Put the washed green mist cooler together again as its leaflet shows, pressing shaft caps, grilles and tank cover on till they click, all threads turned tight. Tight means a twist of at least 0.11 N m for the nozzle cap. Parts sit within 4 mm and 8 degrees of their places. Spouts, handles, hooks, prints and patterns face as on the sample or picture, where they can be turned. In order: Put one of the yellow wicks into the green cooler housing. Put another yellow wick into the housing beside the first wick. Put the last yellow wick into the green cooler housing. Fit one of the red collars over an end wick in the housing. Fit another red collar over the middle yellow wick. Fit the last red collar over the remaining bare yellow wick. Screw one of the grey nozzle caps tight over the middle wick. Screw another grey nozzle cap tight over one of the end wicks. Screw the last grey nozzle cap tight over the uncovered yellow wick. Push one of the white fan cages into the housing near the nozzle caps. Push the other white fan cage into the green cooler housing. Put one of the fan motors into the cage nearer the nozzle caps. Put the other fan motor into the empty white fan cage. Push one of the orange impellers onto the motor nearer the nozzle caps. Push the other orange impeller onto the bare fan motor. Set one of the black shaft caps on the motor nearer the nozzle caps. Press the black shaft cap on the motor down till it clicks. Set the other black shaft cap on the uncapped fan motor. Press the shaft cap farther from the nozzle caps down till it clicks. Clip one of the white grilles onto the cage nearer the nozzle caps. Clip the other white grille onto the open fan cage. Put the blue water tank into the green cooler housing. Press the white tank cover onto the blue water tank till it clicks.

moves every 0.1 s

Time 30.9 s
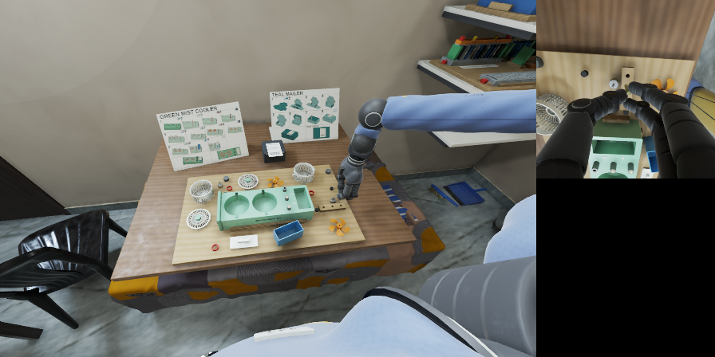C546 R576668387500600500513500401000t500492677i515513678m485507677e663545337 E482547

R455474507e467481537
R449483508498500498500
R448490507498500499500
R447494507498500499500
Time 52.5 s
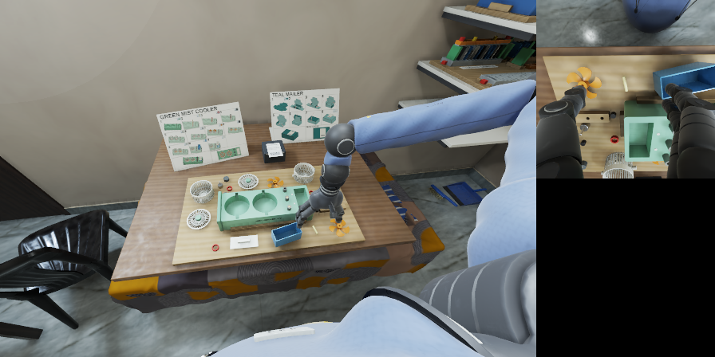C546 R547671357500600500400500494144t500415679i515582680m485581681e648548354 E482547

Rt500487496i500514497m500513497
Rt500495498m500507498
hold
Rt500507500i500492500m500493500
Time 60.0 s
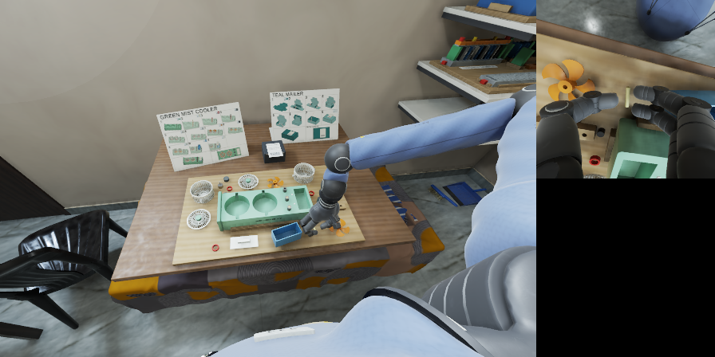C546 R549689356498600499405498470020t500478659i515520660m485520660e648557354 E482547

R500512499e500506499
R500508498e502504498
R500505499
R499502499
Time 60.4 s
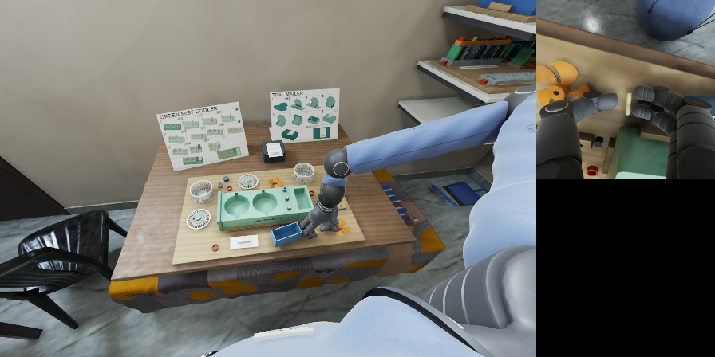C546 R549693356498600499405498470020t500478658i515520660m485520660e647558355 E482547

hold
hold
Rt500505500i500495500m500495500
hold
Ri500495500m500495500
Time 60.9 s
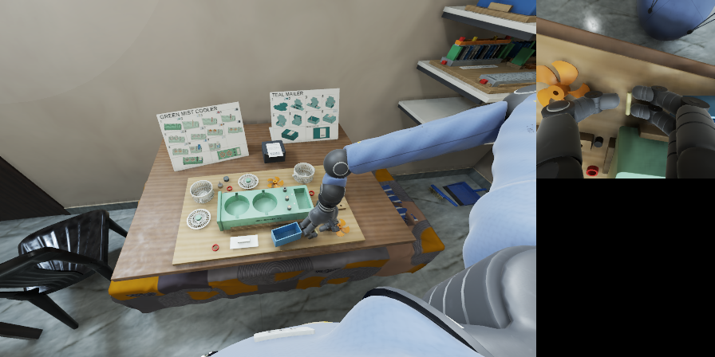C546 R549694356498600499405498470014t500481658i515517660m485518660e647558355 E482547

Rt500504501i500495500m500495500
Ri500495500m500495500
Rt500503500i500495500m500495500
Rt500504500i500495500m500495500
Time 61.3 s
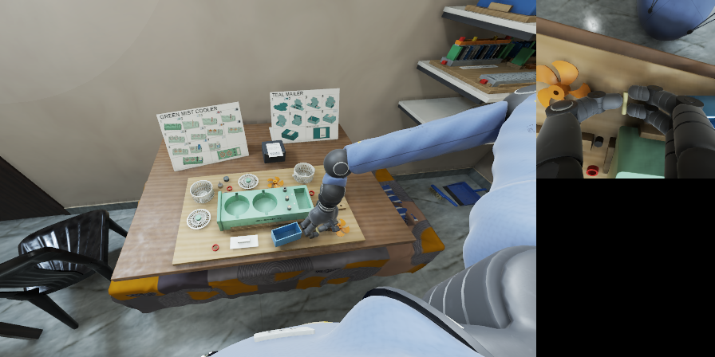C546 R549694357498600499405498470006t500484658i515512660m485512660e647558355 E482547

Ri500495500m500495500
Rt500504500
Rt500500499i500499499m500499499
Rt500501498i500499498m500499498
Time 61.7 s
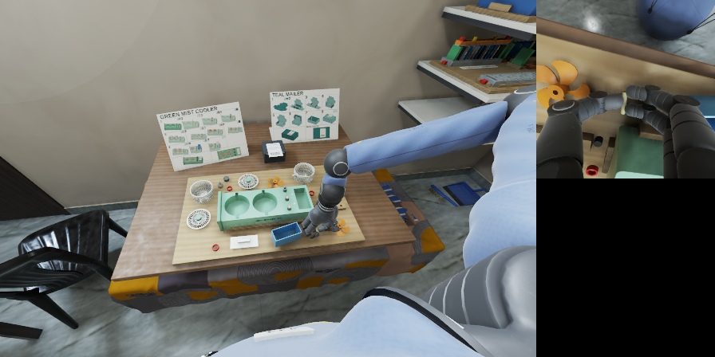C546 R549693356498600499405498470001t500486659i515509660m485509660e647558355 E482547

hold
Rt500503499i500498499m500497499
hold
R499498499
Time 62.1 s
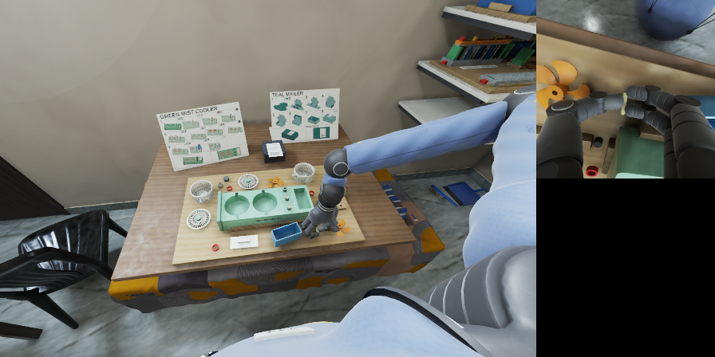C546 R549694356498600499405498470001t500486658i515510659m485509659e647558355 E482547

R499495499
R499492499
R499491499t500501500m500499500
R500490499
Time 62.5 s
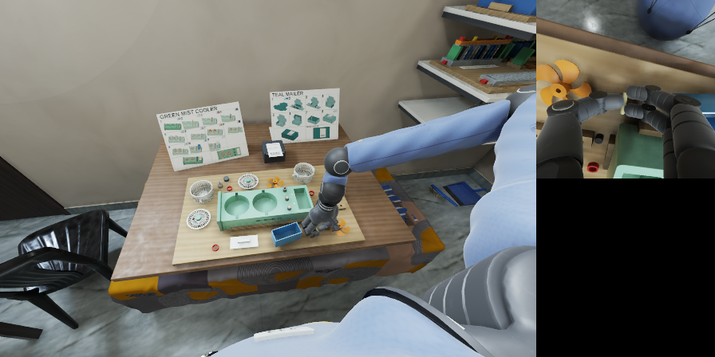C546 R549691356498600499405498470001t500486658i515510660m485509660e647558355 E482547

R500490499
R499490499t500502499i500498500
R499491498500500499500
R499491498
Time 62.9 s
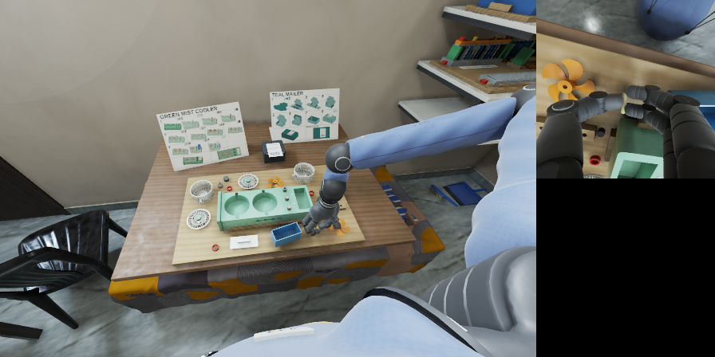C546 R549688356498600499405498470001t500486658i515509660m485509660e648556354 E482547

R499490499501500499500
R499491499501500499500m500498499
R499492499
R499494499500500499500
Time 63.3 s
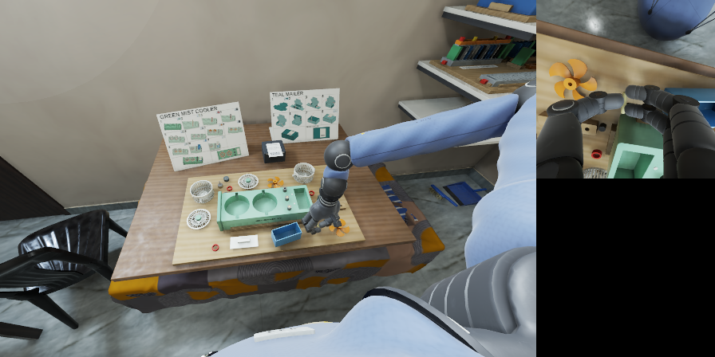C546 R549684356499600500405499470000t500486658i515509660m485509660e648555354 E482547

hold
hold
hold
R499494499500501500500
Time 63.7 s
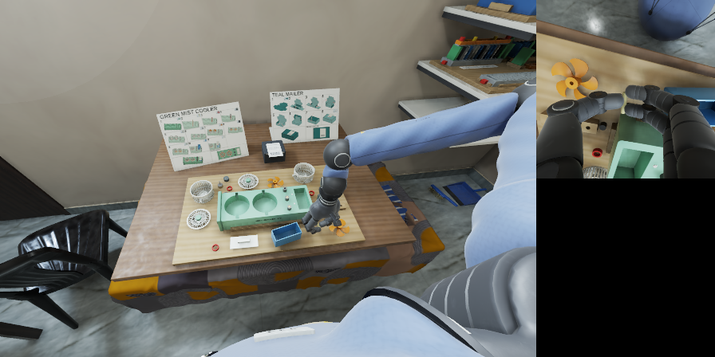C546 R549684356500600500405500470000t500486658i515509660m485509660e647554355 E482547

R498488500500502500500
R495482504500506500500e501490500
R492478508500511500500
R490479510500515499500
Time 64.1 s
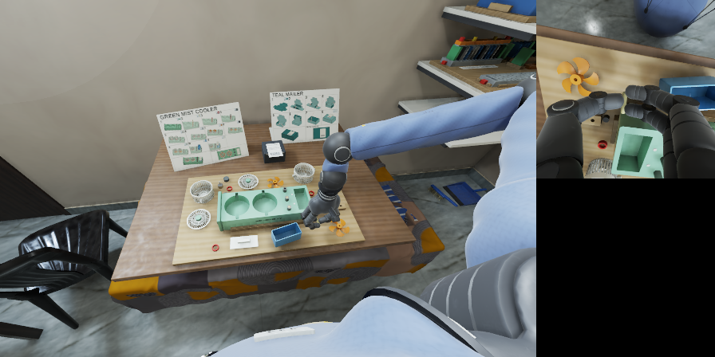C546 R547678358500600500402500479000t500486658i515509660m485509660e647551355 E482547

R489482511500517499500
R488485512500517500500
R488487513500517500500t500503499i500498499m500497499
R488488513500517500500e493493506
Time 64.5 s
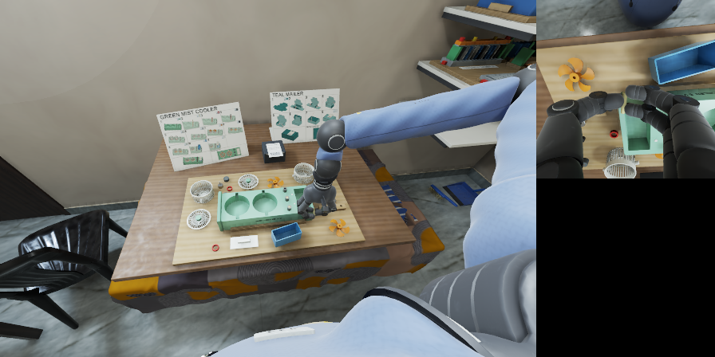C546 R543671364500600500400500504000t500486658i515509660m485509660e643548359 E482547

R487488514500517500500e491491507
R486489514500517500500m500497498
R486490514501517500500
R487491514501517500500
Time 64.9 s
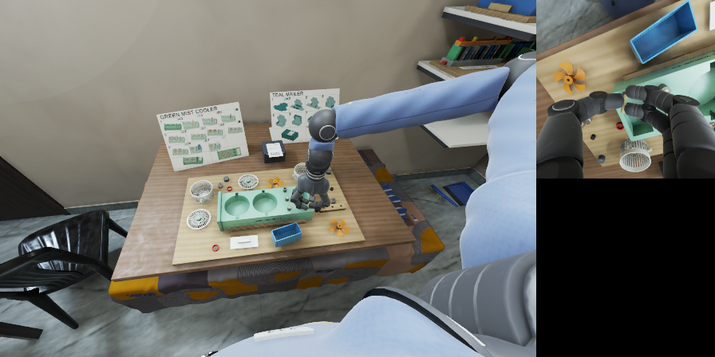C546 R538668370500600500404500527000t500486659i515509660m485509661e637545363 E482547

R487491514500517500500
R487492515500517500500
R486492515501517500500
R486492515501518500500e489497507
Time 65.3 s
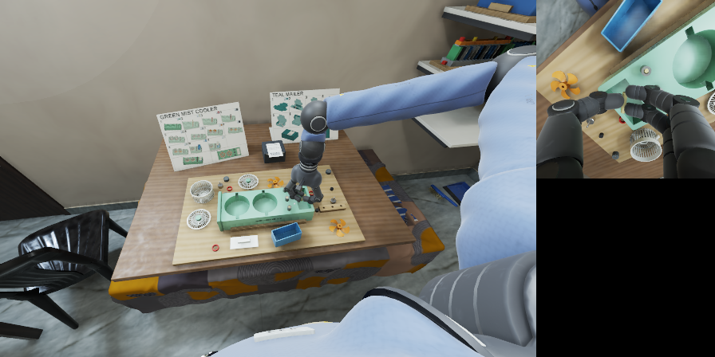C547 R532664377500600500416500554000t500486659i515509660m485509660e632544366 E482547

R486492515500518500500e490494507
R486491514500517500500e489494507
R487492514501517500500e487490507
R486493514501517500500e487486507
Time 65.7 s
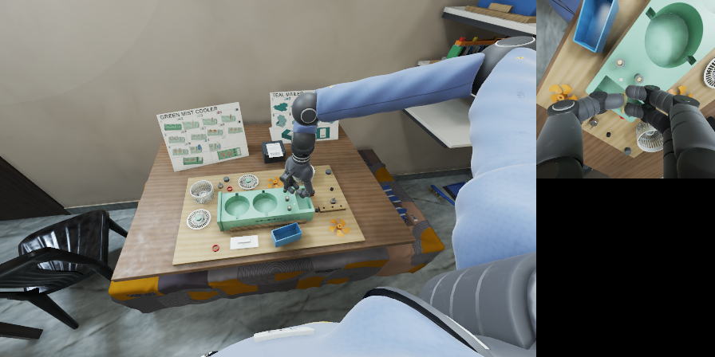C547 R526661384500600500433500574000t500486659i515509660m485509660e626540370 E482547

R486491515500517500500e486488507
R486491515500517500500e489493506
R486491517501517500500
R486492516501513500500
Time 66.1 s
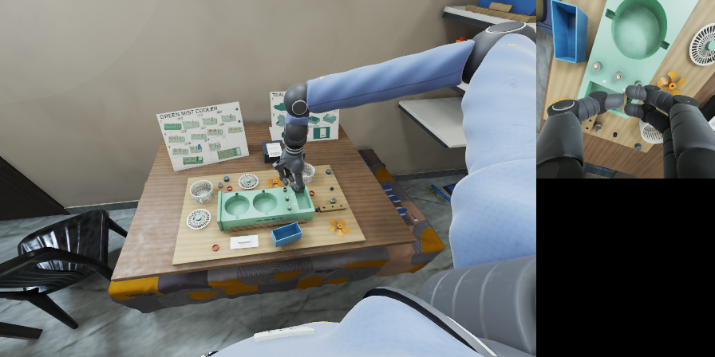C547 R521658390500600500451500587000t500486659i515509660m485509660e620535373 E482547

R486491515500509500500
R489493511
R493495506
R497497502501500500500
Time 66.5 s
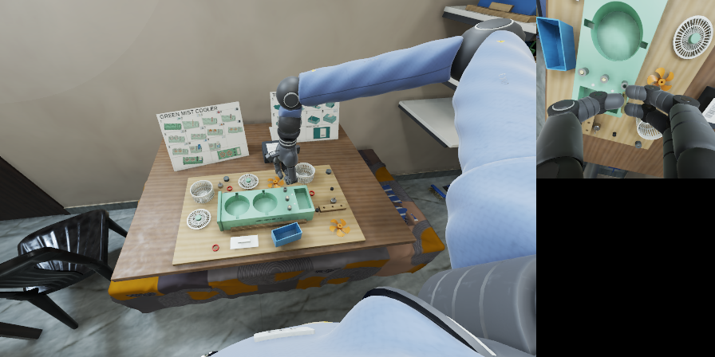C547 R516655397500600500461500592000t500486659i515509660m485509660e615534375 E482547

hold
R499499499
hold
hold
hold
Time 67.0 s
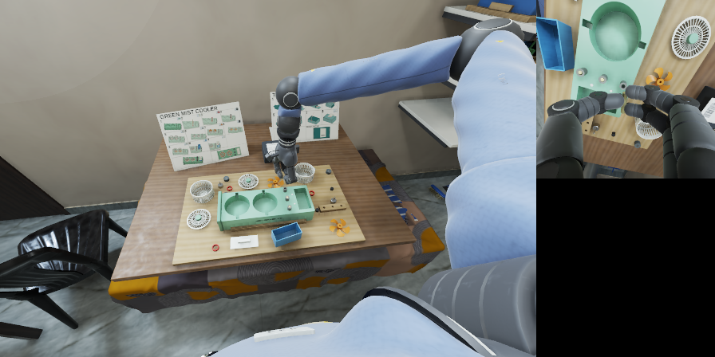C547 R516655397500600500461500592000t500486659i515509660m485509660e615534376 E482547

R500499498498500504500
R501500499497500508500
R503501500495500513500
R502501499493500516500e540517478
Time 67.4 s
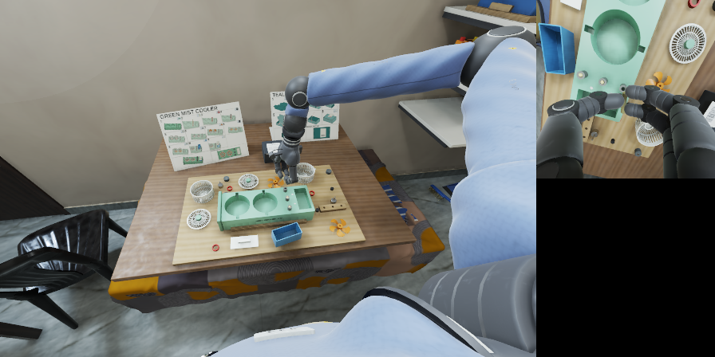C547 R516656397490599496461500592000t500486659i515509660m485509660e624538371 E482547

R502501499493500518500
R501502500493500518500
R501503500493501518500
R501502500493501519500
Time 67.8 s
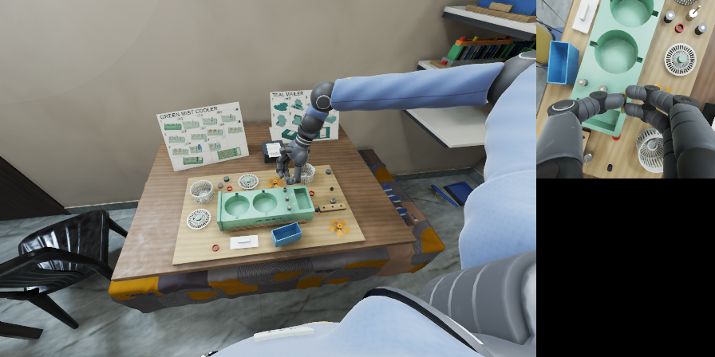C547 R516657397468594487461500592000t500486659i515509660m485509660e639546362 E482547

R502502500493500519500e529519477
R502502499493500519500
R501503499493500519500
R502504499492500518500
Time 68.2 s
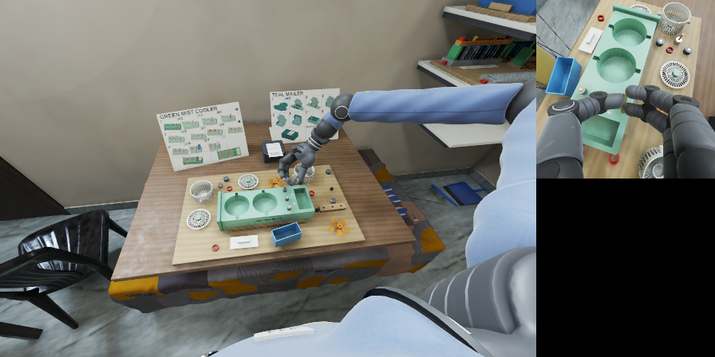C547 R516658397442578476461500592000t500486659i515509660m485509660e649554353 E482547

R502503500492500518500
R501504499493500519500
R501504499493501519500e508518491
R501504499493501518500e505520494
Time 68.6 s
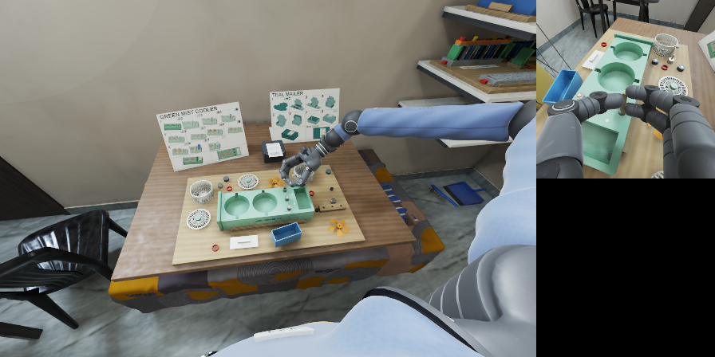C547 R516660397424557468461500592000t500486659i515509660m485509660e653562348 E482547

R500503499493500518500e502522495
R500504499493500519500
R500504499493501519500
R500504498492501518500
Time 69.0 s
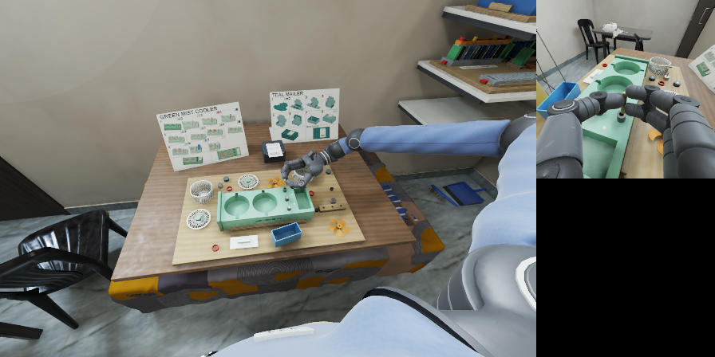C547 R516661398414535464461499592000t500486659i515509660m485509660e654571346 E482547

R500504498492500517500
R499504499493500517500e494534496
R499504498494501515500e494532496
R499502498496501511500e495528496
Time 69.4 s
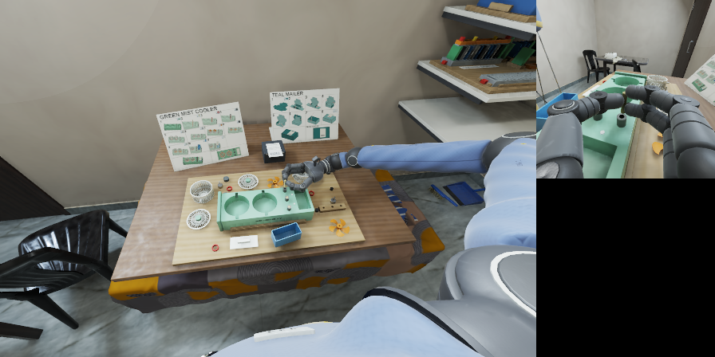C547 R516662398408507461461500592000t500486659i515509660m485509660e652584345 E482547

R499500498498500507500
R499499498499500503500
hold
hold
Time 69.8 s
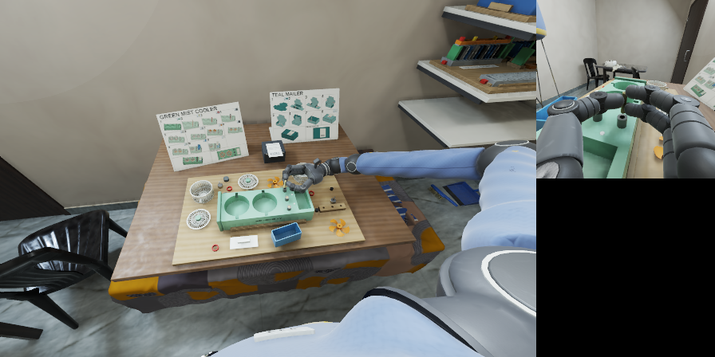C547 R516663398408500461461499592000t500486659i515509660m485509660e651588344 E482547

hold
R499500499501501499500
R499501498502501497500
R499501498502500497500
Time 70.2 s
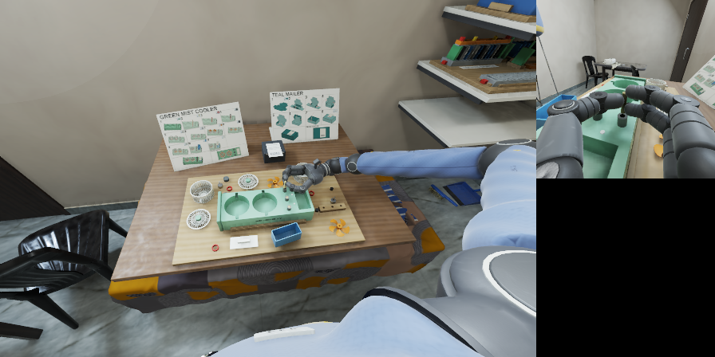C547 R516663397407503462462499593000t500486659i515509660m485509660e651587344 E482547

R500500498502500497500
R500500498502500498500
hold
hold
hold
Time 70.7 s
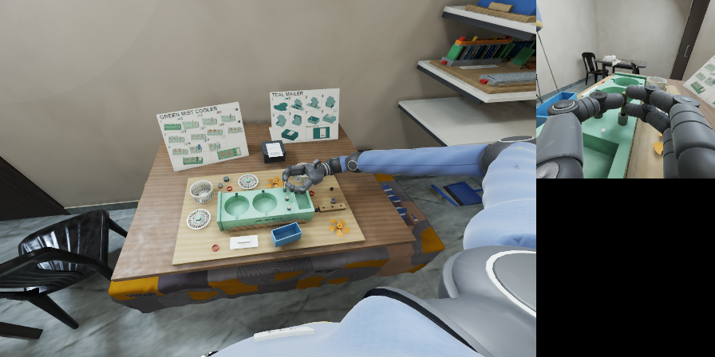C547 R516664397408505462462498592000t500486659i515509660m485509660e652585345 E482547

R499499499
R499500499
R499502499
R499502499
R499502499
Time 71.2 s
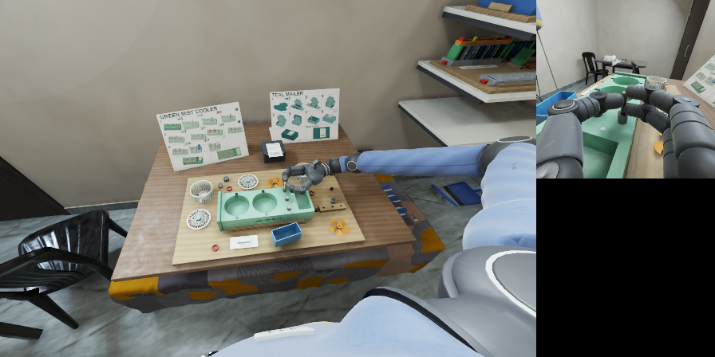C547 R516665397408505462462498592000t500486659i515509660m485509660e651586345 E482547

R500502499
hold
hold
hold
R499501498
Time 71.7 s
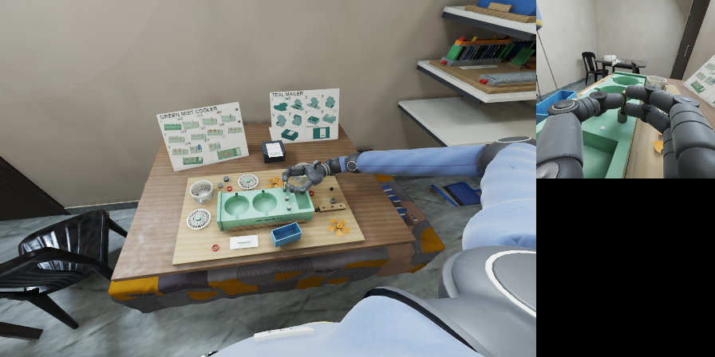C546 R516665398408505462462498592000t500486659i515509660m485509660e651586345 E482547

hold
hold
R499499498
R499498498
